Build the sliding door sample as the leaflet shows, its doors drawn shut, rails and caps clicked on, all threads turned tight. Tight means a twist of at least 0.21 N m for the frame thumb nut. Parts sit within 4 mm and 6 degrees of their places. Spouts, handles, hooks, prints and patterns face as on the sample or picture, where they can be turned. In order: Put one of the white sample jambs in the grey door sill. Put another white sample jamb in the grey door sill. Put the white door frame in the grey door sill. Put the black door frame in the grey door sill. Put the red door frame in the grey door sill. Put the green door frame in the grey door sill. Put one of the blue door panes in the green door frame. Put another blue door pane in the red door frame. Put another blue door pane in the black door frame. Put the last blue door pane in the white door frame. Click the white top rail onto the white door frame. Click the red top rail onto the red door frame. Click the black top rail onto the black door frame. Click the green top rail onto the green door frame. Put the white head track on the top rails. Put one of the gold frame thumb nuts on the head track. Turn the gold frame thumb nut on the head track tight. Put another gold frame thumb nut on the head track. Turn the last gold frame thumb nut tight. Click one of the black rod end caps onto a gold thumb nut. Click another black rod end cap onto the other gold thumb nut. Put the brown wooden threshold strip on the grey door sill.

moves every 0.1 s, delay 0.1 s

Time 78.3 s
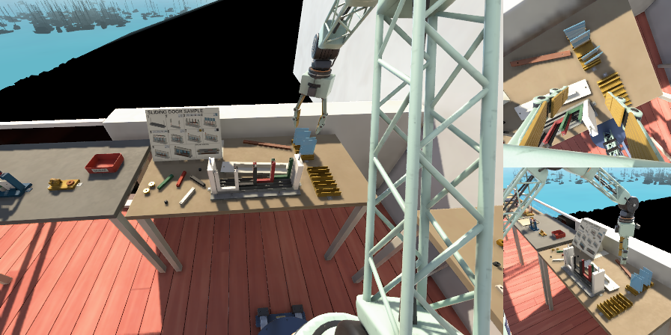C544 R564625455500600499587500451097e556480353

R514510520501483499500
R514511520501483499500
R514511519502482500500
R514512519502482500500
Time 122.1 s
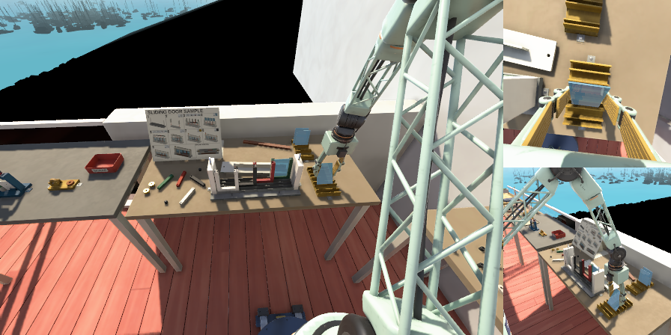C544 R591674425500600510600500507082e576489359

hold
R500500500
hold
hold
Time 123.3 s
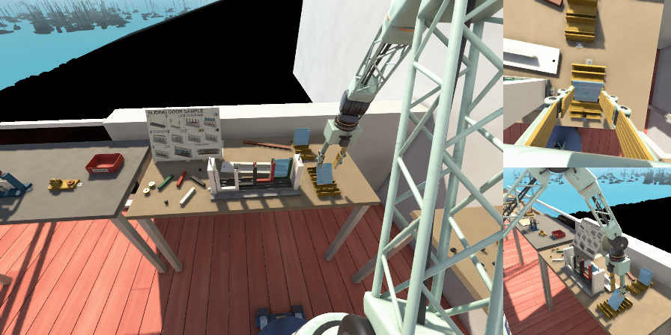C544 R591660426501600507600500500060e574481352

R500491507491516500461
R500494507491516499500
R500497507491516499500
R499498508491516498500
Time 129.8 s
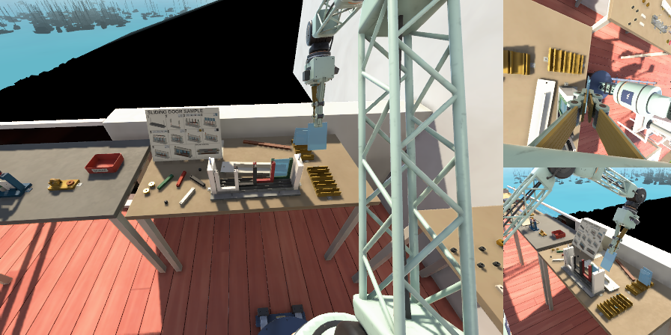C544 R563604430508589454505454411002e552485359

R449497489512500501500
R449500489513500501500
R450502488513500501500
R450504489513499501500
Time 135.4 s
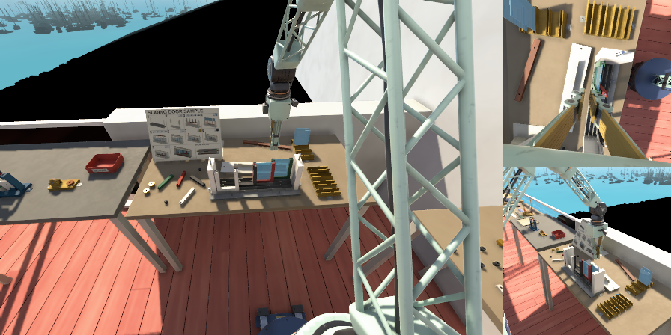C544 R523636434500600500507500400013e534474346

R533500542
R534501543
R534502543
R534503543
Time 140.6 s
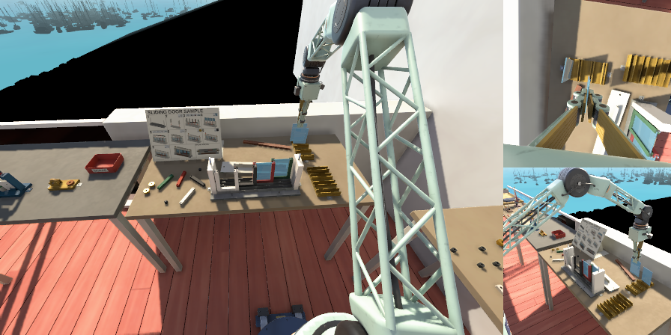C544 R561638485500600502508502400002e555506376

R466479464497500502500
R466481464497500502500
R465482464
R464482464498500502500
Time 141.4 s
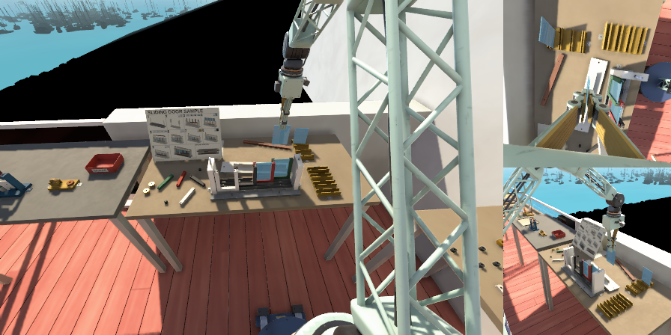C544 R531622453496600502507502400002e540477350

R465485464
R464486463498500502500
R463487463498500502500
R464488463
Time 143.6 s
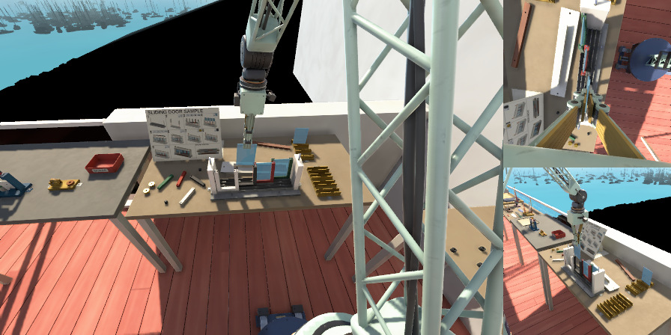C544 R490619410490600499507500400002e524460323

R500506500
R502505500
R503505500
R501506500500500499500
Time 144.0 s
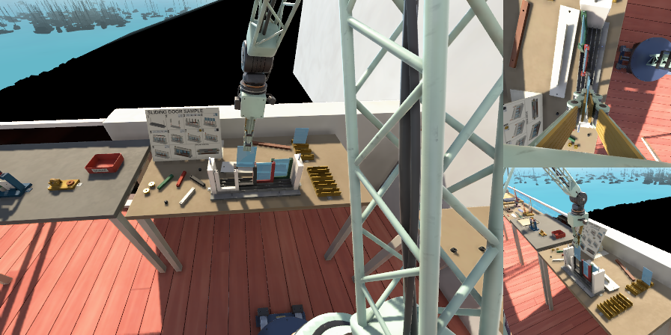C544 R490622410490600499507500400002e523461325

R498509500501500498500
R494514500501500495500
R492520499501500493500
R493532499500500494500
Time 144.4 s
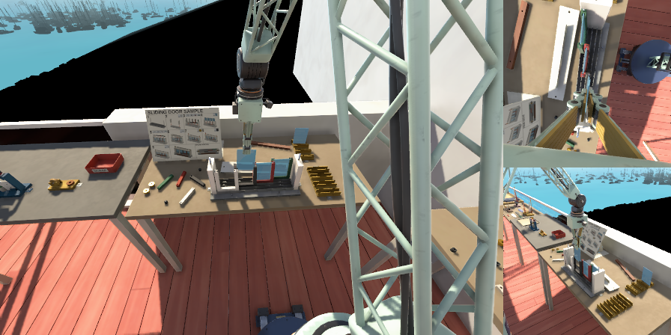C544 R489627411495600500507500400002e521462327

R496541499500500496500
R498544501
R499540500
R500529500
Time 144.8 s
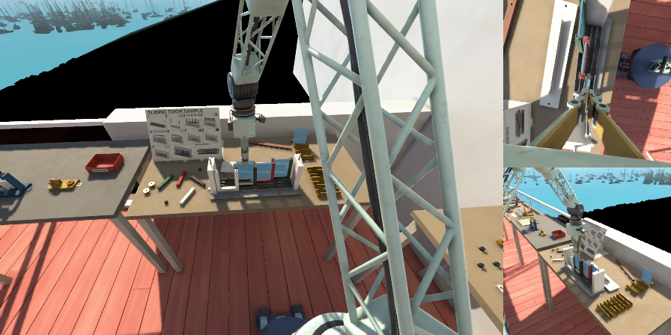C544 R487645410501600499508499400002e513470337

R500517499
R501506499
hold
R500500501
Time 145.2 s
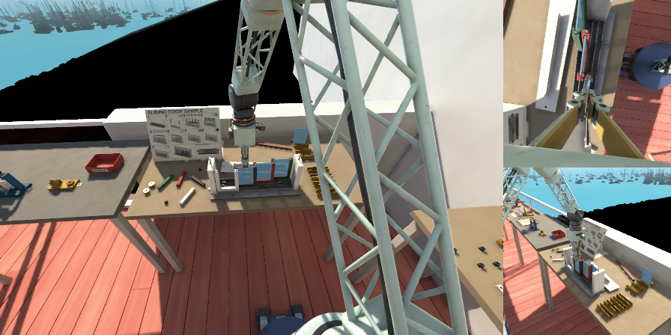C544 R487652410500600500508500400002e512474341

hold
hold
hold
R500500500500500500510
hold
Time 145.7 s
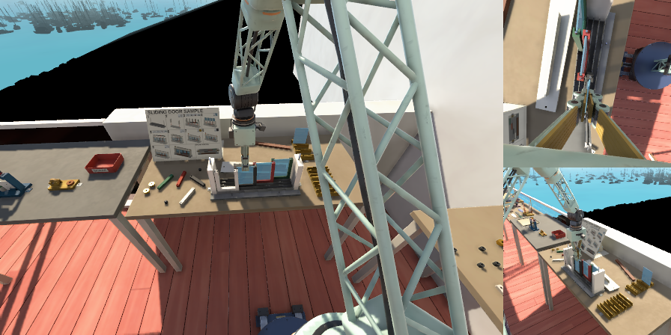C544 R487652410500600500507500400002e512474341

hold
hold
hold
hold
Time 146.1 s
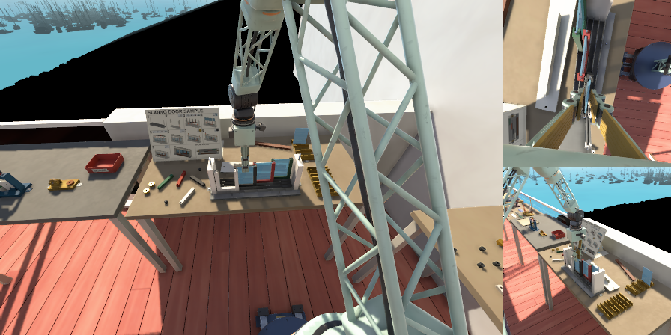C544 R487652410500600500508500400016e512474341

hold
hold
hold
R500493500
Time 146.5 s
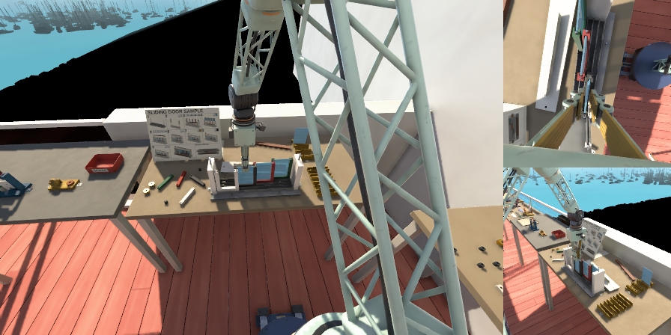C544 R487652410500600500507500400016e512474341

R500485500500500500503
R503475503
R507469508
R517469518
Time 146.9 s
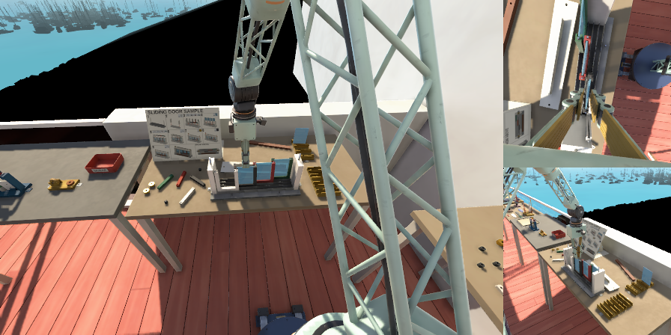C544 R488644411500600500508500400019e513471338

R526474529500501500500
R532483536
R535490539500501500500
R536494541
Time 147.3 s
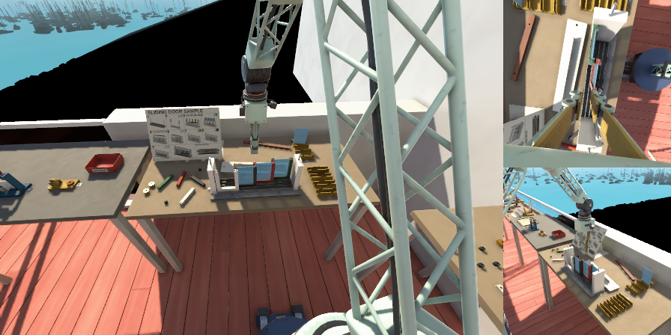C544 R500633424499600500507500400019e521469338

R537497541500501499500
R537499541501502499500
R537501541
R537502540
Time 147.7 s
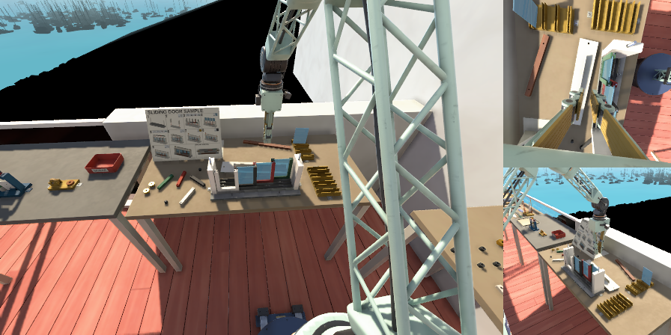C544 R516631442499600499504499400019e530476348

R536503542501501499500
R536504541
R537505541502501499500
R537505541502502499500
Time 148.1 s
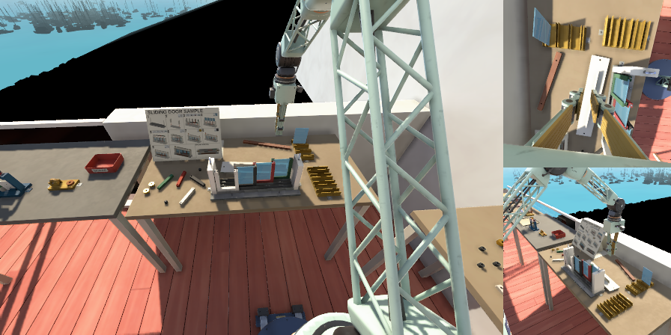C544 R531632460499600498504498400019e538486359

R536506541
R536507541502501498500
R536508541
R536509541502501499500
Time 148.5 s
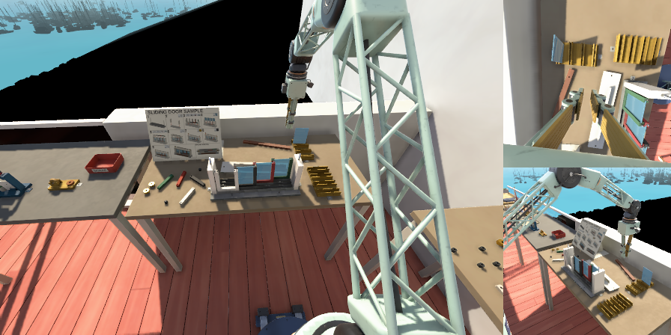C544 R547634479499600498501498400019e546499371

R536511540
R536513540503502499500
R534515540
R532519537502501499500
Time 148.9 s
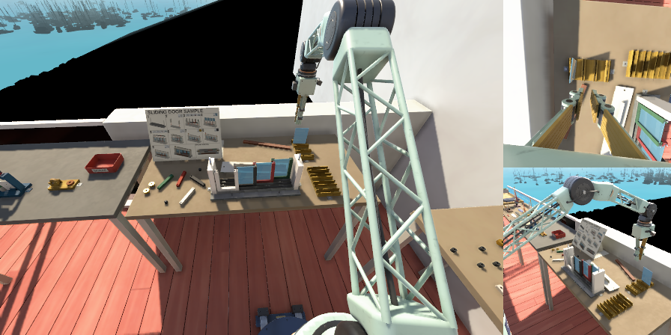C544 R563638496499600498499498400019e555517383

R528524533
R520526523
R510524512
R503516505
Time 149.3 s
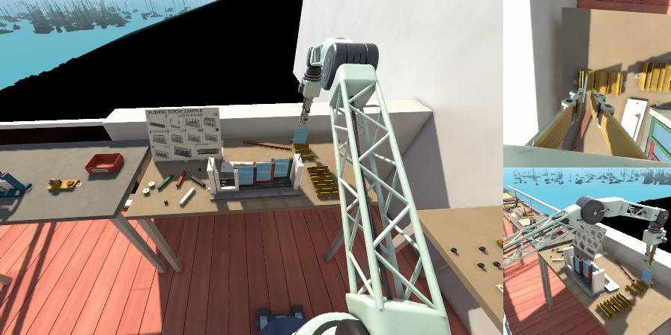C544 R573648508499600498499498400019e562540393

R500510502
hold
hold
R500500500
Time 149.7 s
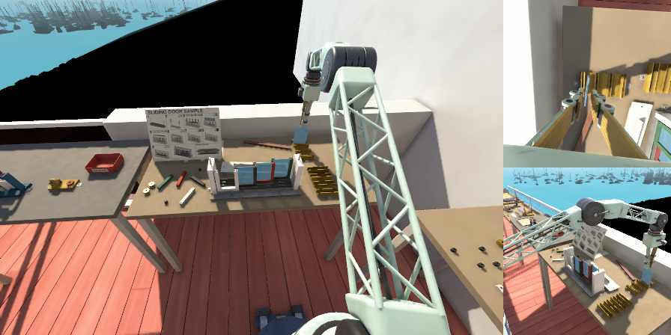C544 R574651509500600500499500400019e562542394

hold
hold
hold
R500505500500501500500
R500511500
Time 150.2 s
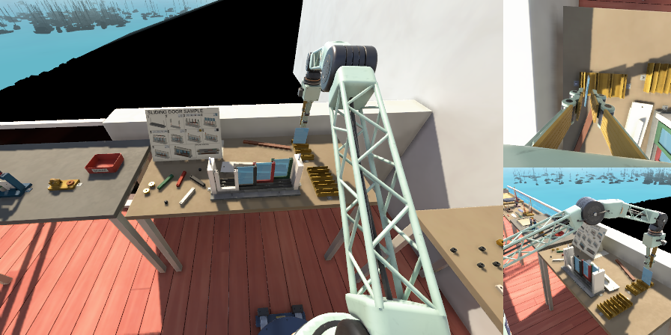C544 R574651509500600500499500400019e562541394

R501516501
R500516500
R500514500
R500510500
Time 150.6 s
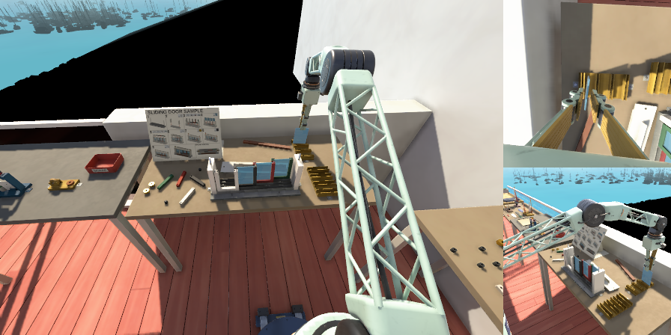C544 R574657509500600500498500400019e562544395

R500506500
R500502500
hold
R500500500500500500481
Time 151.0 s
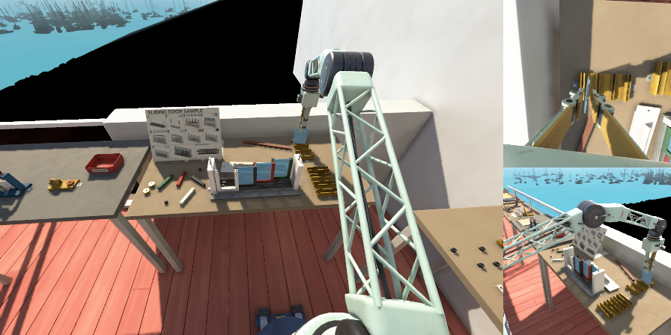C544 R574660509500600500498500400019e562545395

R500500500
hold
hold
hold
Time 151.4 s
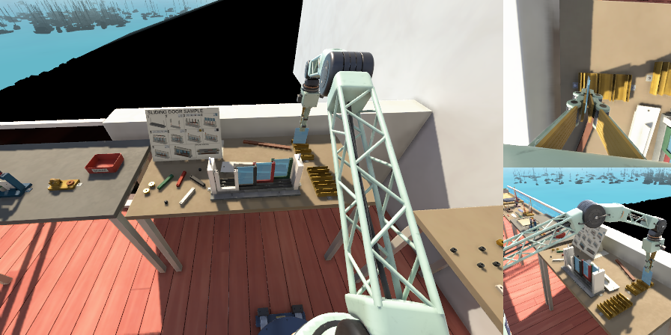C544 R574660509500600500498500400003e562545395

hold
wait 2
R500493500
R499485499
R497476497
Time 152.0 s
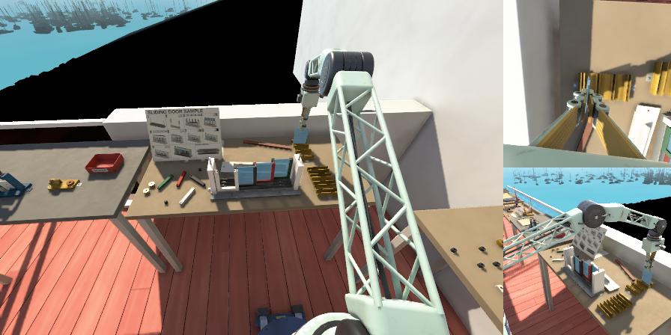C544 R574659509500600500498500400002e562545395

R493471493
R483469483
R473470474500499501500
R466474468499499501500
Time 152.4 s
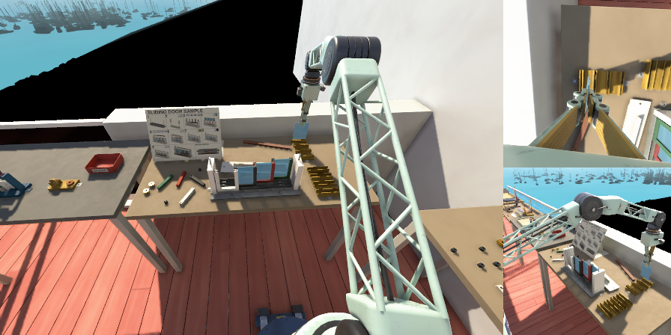C544 R570648505500600501498501400002e560533391

R465477466498499501500
R465480465
R465480465498499502500
R464482465
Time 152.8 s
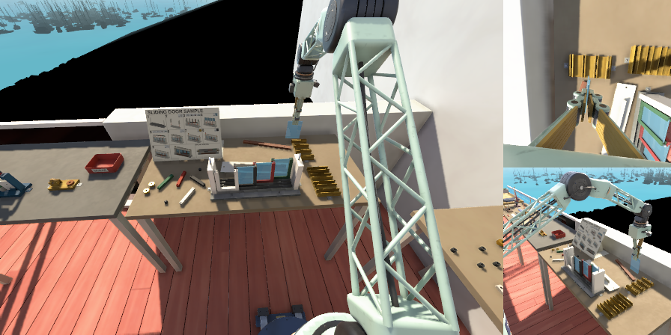C544 R555638490500600502499502400002e552510379

R463483465498499502500
R463484465
R464484464497499502500
R464485464
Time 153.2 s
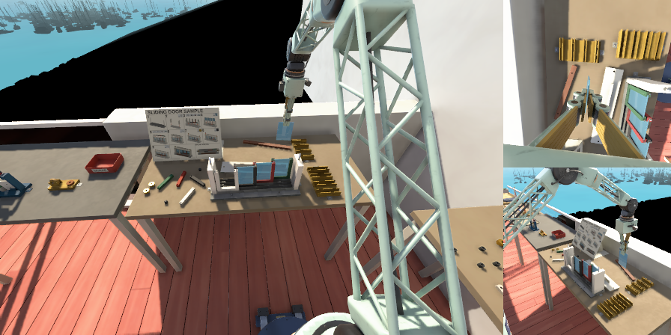C544 R539630474498600502500502400002e544494367

R463485465498499502500
R462485465498499502500
R463486465498499502500
R463487465498499502500
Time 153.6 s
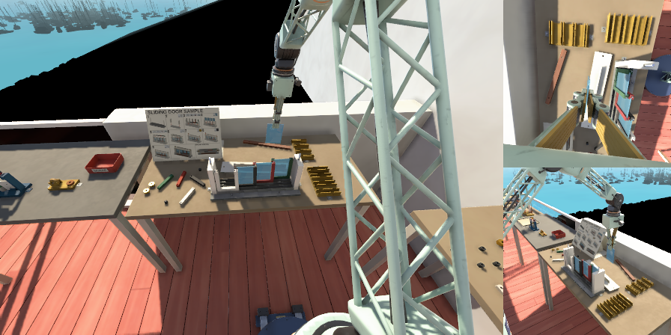C544 R523623458496600502502502400002e536481354

R463487464
R462486464498499502500
R462487464498498502500
R463488464
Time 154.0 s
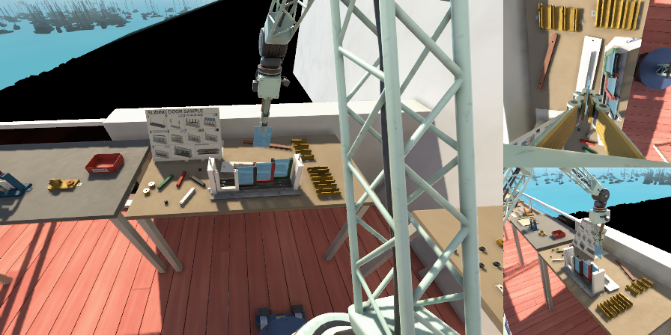C544 R506618442495600502503502400002e529471342

R462489464498499502500
R462490464
R462491464498499502500
R461493464498498502500
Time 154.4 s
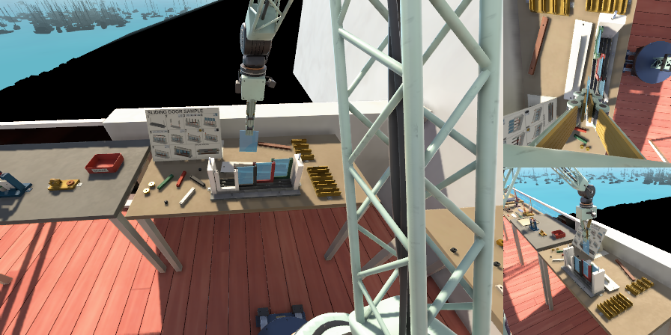C544 R490613425494600501505502400002e522463329

R462496465
R464501467498499502500
R469506471
R479512481
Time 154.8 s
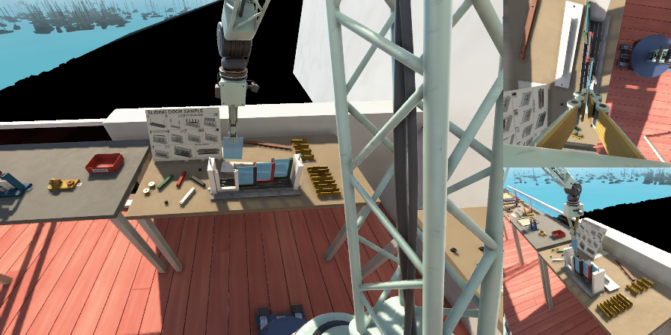C544 R474611409493600501506501400002e516459319

R488516490
R495514498
R499509500
R500504500500500501500
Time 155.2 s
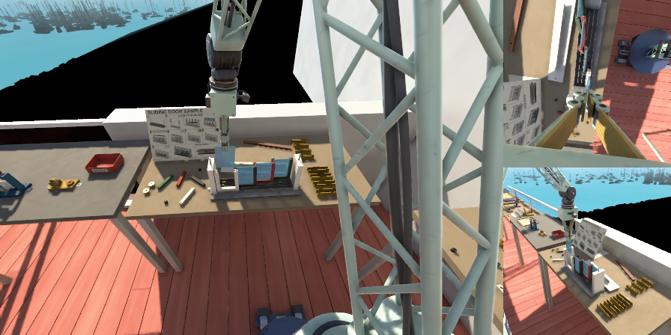C544 R468617403492600500507500400002e513459319

R500501500
hold
hold
hold
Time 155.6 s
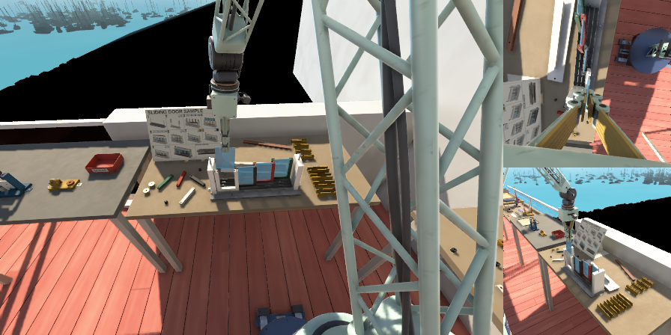C544 R468618403491600499507500400002e513460320

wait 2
R500505501500499500500
R500510501
R499511501
R500507500
